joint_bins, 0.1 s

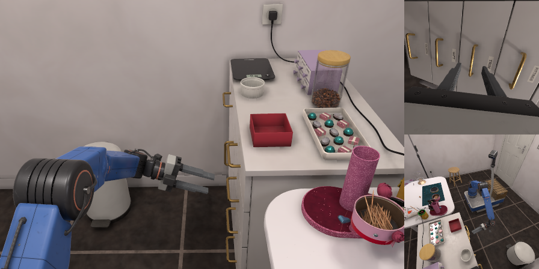R joints -85 53 75 -77 74 35, 612 822 549, 94 0 -35, 35 -1 94, 59. Camera 631 -85 1362, -3 83 -55, 100 1 -3

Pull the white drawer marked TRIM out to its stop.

129 128 128 128 127 128 117
